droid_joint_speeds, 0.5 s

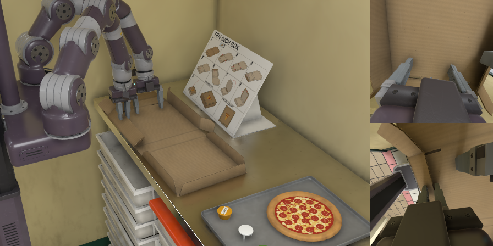R joints -49 54 5 94 6 26 -45, 342 155 925, -2 5 -100, 100 -3 -2, 18. L joints 7 39 36 80 22 28 -119, 466 201 907, 0 -18 -98, -100 3 0, 93. Torso joints 806. Base. Camera -162 -1365 1788, 39 78 -49, 89 -45 0

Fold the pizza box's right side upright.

[-0.15, -0.25, 0.06, 0.27, -0.04, -0.12, 0.15, 0.81, 0.00, 0.01, 0.00, -0.01, 0.00, -0.01, 0.00, 0.00, 0.000, 0.000, 0.000, 0.000]
